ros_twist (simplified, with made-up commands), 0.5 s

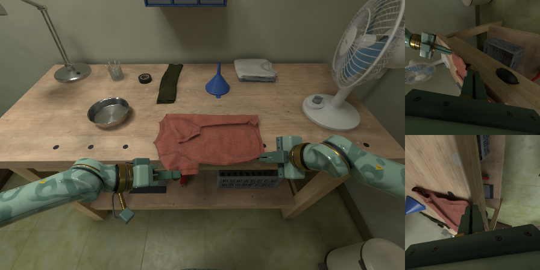R 448 -196 899, 48 41 -77, -85 0 -53, 3. L 372 76 929, 32 -80 -51, 30 59 -75, 3. Base. Head 0 50. Camera 140 0 1379, 64 0 -77, 0 -100 0

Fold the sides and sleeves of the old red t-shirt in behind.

right_twist: {linear: {x: 0.016, y: -0.001, z: 0.017}, angular: {x: 0.00, y: 0.26, z: 0.00}}
right_gripper: {position: 0.000}
left_twist: {linear: {x: 0.047, y: 0.002, z: 0.066}, angular: {x: -0.01, y: 0.56, z: 0.23}}
left_gripper: {position: 0.000}
cmd_vel: {linear: {x: 0.000, y: 0.000}, angular: {z: 0.000}}
head: {pan: 0.00, tilt: 0.00}
